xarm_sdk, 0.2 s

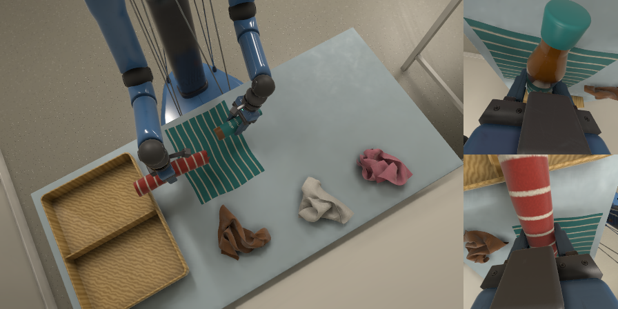R 521 -308 148, 0 1 -100, -100 0 0, 52. L 457 -16 85, 1 -53 -85, 100 0 1, 52. Base. Camera 932 -230 1318, -29 12 -95, 48 87 -4
right.set_servo_cartesian([520.9, -308.3, 147.9, 180.0, 0.4, -89.9])
right.set_gripper_position(469)
left.set_servo_cartesian([456.9, -16.2, 84.9, 179.5, 31.9, 89.9])
left.set_gripper_position(468)
base.move(0.0, 0.0, 0.0)

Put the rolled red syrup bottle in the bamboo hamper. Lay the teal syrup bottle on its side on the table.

right.set_servo_cartesian([520.4, -308.1, 149.8, 180.0, 0.4, -89.9])
right.set_gripper_position(380)
left.set_servo_cartesian([456.3, -15.8, 86.4, 179.4, 32.0, 89.9])
left.set_gripper_position(380)
base.move(0.0, -9.1, 0.0)
